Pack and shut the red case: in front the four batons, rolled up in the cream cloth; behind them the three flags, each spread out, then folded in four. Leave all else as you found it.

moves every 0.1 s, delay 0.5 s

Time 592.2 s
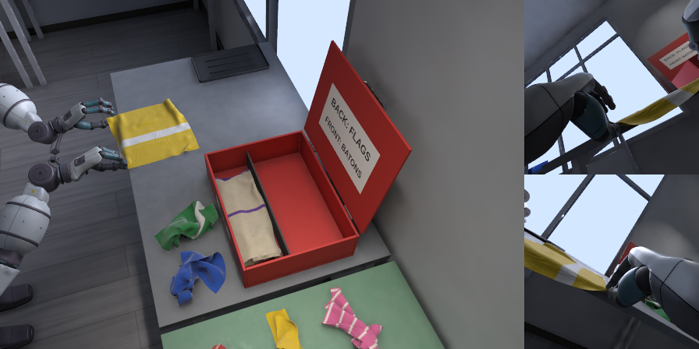C551 R377810509573564526560423521000t519555650i529567654m506566653e292815378 L353807566587538531464593488034t521469653i530415654m506413654e203770600

L500502500i500504500m500504500
L500502500t500497500i500503500m500504500
L500503500499500501500t500497500i500505500m500504500
L499503500t500497500m500504500
L499502500499500502500t500497500i500505500m500504500
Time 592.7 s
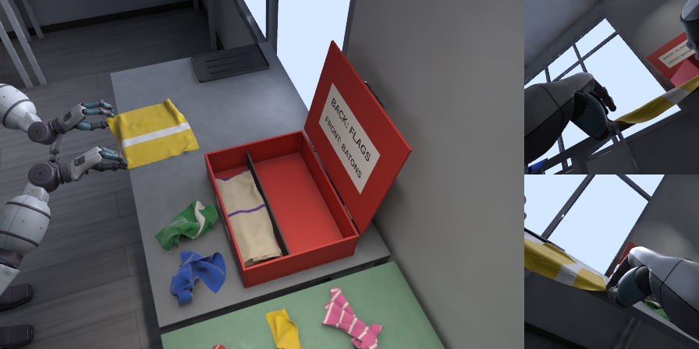C551 R377810509573564526560423521000t519555650i529567654m506566653e292815378 L353808566587540530462592487024t522465653i530421655m506419654e203770600

L499502500t500497500m500504500
L500502500500500501500t500496500i500505500m500504500
L500503499500500501500i500505500m500504500
Lt499496500i500506500m500504500
L499501500t499496500i500506500m500505500
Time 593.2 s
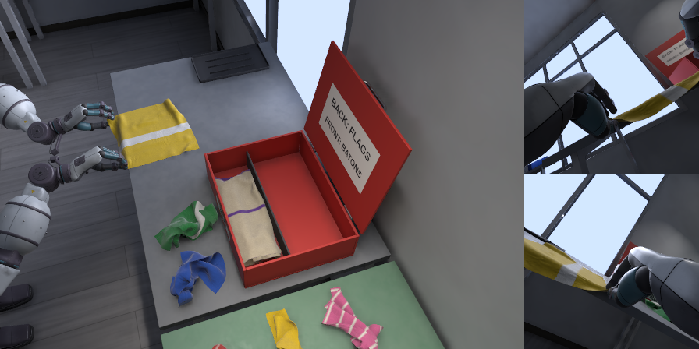C551 R377810509573564526560423521000t519555650i529567654m506566653e292815378 L352809566586542530460591486014t522461653i530427655m506425654e203770601

Lt500496500i500506499m500505500
Lt500496500i500505499m500505500
Lt500495500m500505500
Lt500494500m500505500
Lt500496499i500504499m500501500
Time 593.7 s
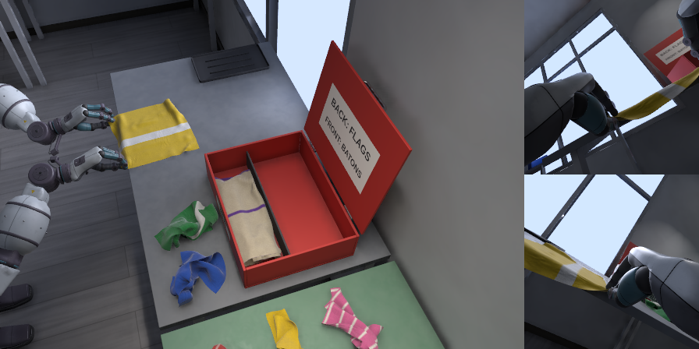C551 R377810509573564526560423521000t519555650i529567654m506566653e292815378 L352810566585544530459590486002t521455653i530435655m506432654e203770601

Lt502484494i499512495m500505497
Lt503472489i499519492m501509495
Lt504466486i498523490m501511494
hold
Li494518492
